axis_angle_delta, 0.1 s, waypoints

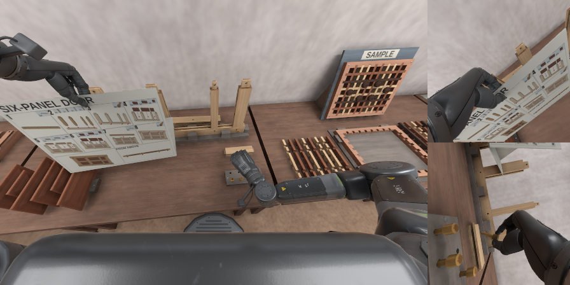R 388 -116 102, 76 -15 -63, 50 75 43, 3, tips 15 34 124, 16 59 125, 7 45 63, -10 43 56, -22 42 51. L 394 371 411, 0 0 -100, -100 -2 0, 0, tips 16 -40 124, 23 -54 125, 6 -51 125, -13 -49 121, -28 -51 109. Base. Head 0 55. Camera 63 1 676, 57 0 -82, 0 -100 0

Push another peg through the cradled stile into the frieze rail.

right position: 1.1 0.3 -0.4; rotation: 0.77 0.01 -0.63 14.5; gripper: 0.0; thumb: 0.1 0.9 -0.3; index: 0.1 -0.9 -0.3; middle: 0.0 0.0 0.1; ring: 0.0 0.0 0.0; little: 0.0 0.0 0.0
left position: 0.0 0.0 0.0; rotation: -0.67 0.73 -0.16 0.9; gripper: 0.0; thumb: 0.0 -2.5 -1.1; index: -0.2 1.3 -0.6; middle: -0.1 1.0 -0.6; ring: 0.1 0.3 -0.1; little: 0.1 0.1 0.0
base: 0.0 0.0 0.0
head: 0.1 -0.5
